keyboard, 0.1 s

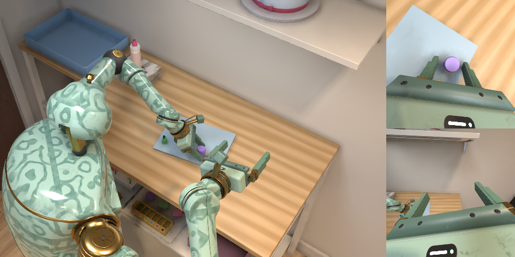R 154 882 728, 56 11 82, 81 -26 -52, 110. L 66 1316 1083, 58 82 -5, -7 -1 -100, 57. Base. Camera 1345, 2 74 67, 100 -3 0

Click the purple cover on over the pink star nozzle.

L> x34
